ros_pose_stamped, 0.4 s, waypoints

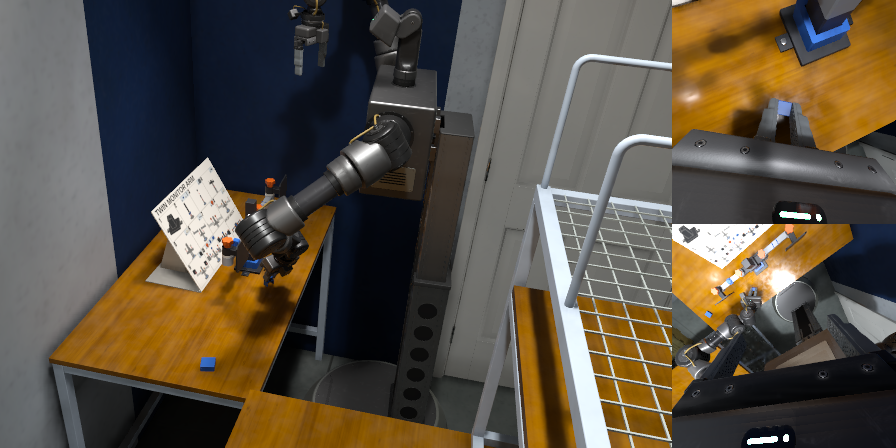R 330 -80 1481, 0 0 -100, -40 -92 0, 110. L 394 106 847, 40 -31 -86, -62 -79 0, 17. Base. Camera 34 1718 2013, 9 -86 -50, -99 -14 7
right_pose: {position: {x: 0.3297, y: -0.0805, z: 1.4811}, orientation: {x: -0.979, y: 0.206, z: 0.000, w: 0.002}}
right_gripper: {position: 0.1100}
left_pose: {position: {x: 0.3940, y: 0.1065, z: 0.8472}, orientation: {x: 0.912, y: -0.315, z: 0.247, w: 0.086}}
left_gripper: {position: 0.0170}
base: {forward: 0.0000, left: 0.0000, turn_left: 0.000}

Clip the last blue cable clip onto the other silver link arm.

right_pose: {position: {x: 0.3297, y: -0.0806, z: 1.4811}, orientation: {x: -0.979, y: 0.206, z: 0.000, w: 0.002}}
left_pose: {position: {x: 0.3662, y: 0.0134, z: 0.9666}, orientation: {x: 0.864, y: -0.444, z: 0.212, w: 0.106}}
left_gripper: {position: 0.0004}
